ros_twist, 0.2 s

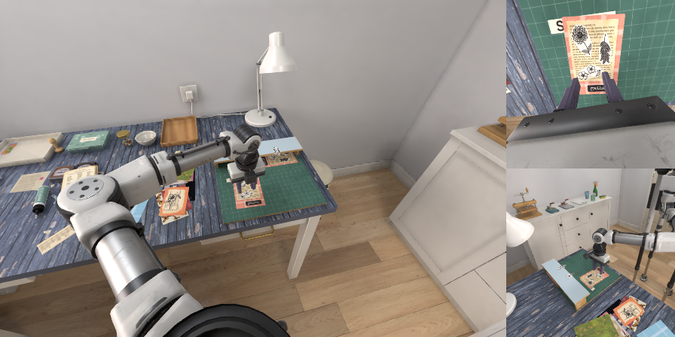R 729 -146 804, 8 0 -100, 6 -100 1, 42. Camera 249 -24 1378, 69 -21 -70, -29 -96 0

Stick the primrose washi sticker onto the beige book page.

twist: {linear: {x: -0.051, y: -0.014, z: 0.237}, angular: {x: -0.04, y: -0.78, z: 0.00}}
gripper: {position: 0.082}
